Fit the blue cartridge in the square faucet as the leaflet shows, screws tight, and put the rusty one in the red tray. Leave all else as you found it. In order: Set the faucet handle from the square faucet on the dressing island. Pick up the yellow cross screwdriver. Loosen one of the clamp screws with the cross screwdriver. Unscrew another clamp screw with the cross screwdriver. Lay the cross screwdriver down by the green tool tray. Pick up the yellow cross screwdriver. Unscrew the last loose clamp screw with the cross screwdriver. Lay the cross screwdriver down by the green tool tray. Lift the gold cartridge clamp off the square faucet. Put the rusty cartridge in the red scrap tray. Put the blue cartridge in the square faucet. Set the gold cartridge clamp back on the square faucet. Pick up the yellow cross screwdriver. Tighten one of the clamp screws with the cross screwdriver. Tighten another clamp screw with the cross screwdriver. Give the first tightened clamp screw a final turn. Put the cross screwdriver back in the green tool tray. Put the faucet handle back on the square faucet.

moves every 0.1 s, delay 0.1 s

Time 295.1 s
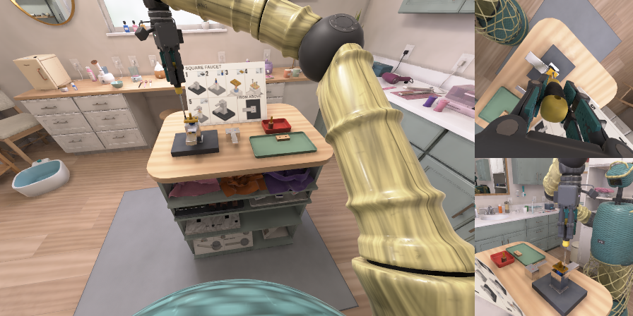C541 R444542411500600500461500592031e537516354

R499504504500554499500
R499504504500554499500
R499504503500554499500
R499504503500553499500
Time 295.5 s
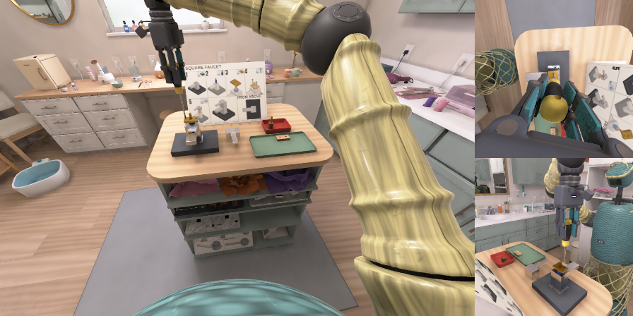C541 R444541412499600499539501592031e537511351

R499504502500553498500
R499504502500553498500
R499504502500553498500
R500504502500552498500
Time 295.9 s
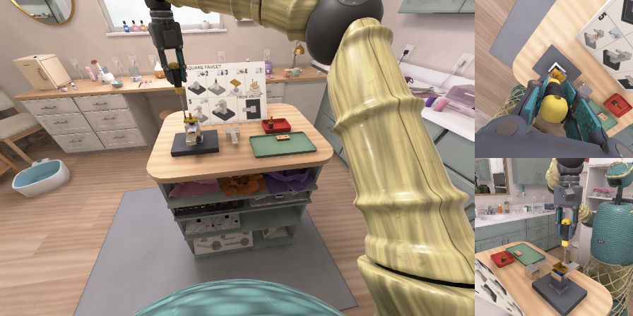C541 R444541412499600500593501537031e536505347

R500504501500554499500
R500504501500556499500
R499504501499555498500
R498504501499556498500
